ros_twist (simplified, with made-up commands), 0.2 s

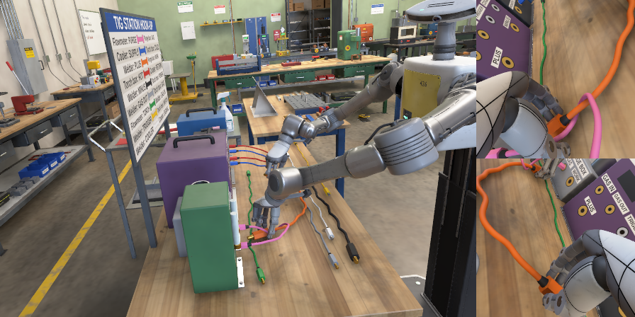R 606 -192 52, 15 -15 -98, 71 71 0, 20, tips 16 32 133, 25 68 135, 7 69 135, -11 47 60. L 695 173 21, 17 16 -97, -34 94 9, 39, tips 14 -23 134, 26 -79 136, 7 -78 135, -11 -44 72. Base. Camera 774 1116 650, -1 -93 -36, -99 5 -9

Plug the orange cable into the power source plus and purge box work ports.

right_twist: {linear: {x: 0.000, y: 0.000, z: 0.000}, angular: {x: 0.00, y: 0.00, z: 0.00}}
right_gripper: {position: 0.005}
right_thumb: {thumb_x: 0.000, thumb_y: 0.000, thumb_z: 0.000}
right_index: {index_x: 0.000, index_y: 0.000, index_z: 0.000}
right_middle: {middle_x: 0.000, middle_y: 0.000, middle_z: 0.000}
right_ring: {ring_x: 0.000, ring_y: 0.000, ring_z: 0.000}
left_twist: {linear: {x: 0.000, y: -0.001, z: 0.011}, angular: {x: -0.03, y: 0.00, z: -0.02}}
left_gripper: {position: 0.040}
left_thumb: {thumb_x: 0.000, thumb_y: 0.000, thumb_z: 0.000}
left_index: {index_x: 0.000, index_y: 0.005, index_z: 0.000}
left_middle: {middle_x: 0.000, middle_y: 0.000, middle_z: 0.000}
left_ring: {ring_x: 0.000, ring_y: 0.000, ring_z: 0.000}
cmd_vel: {linear: {x: 0.000, y: 0.000}, angular: {z: 0.00}}
